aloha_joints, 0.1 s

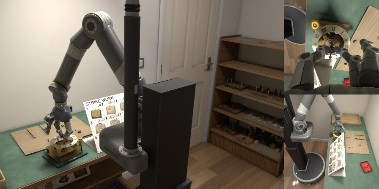R joints -30 26 -4 123 -12 32 9, 481 191 132, 9 -3 -100, 97 22 8, 13, tips 0 -19 175, 30 95 176, 0 17 178, -30 95 176. Torso joints 850. Base. Camera -746 699 842, 71 -61 -35, -65 -76 3
[-0.527, 0.461, -0.072, 2.140, -0.213, 0.552, 0.165, 0.09, 0.000, -0.019, 0.175, 0.030, 0.095, 0.176, 0.000, 0.017, 0.178, -0.030, 0.095, 0.176, 0.850, 0.000, 0.000, 0.000]

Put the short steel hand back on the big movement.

[-0.527, 0.474, -0.072, 2.143, -0.208, 0.533, 0.172, 0.00, 0.000, -0.013, 0.173, 0.030, 0.095, 0.176, 0.000, 0.006, 0.174, -0.030, 0.096, 0.176, 0.850, 0.000, 0.000, 0.000]
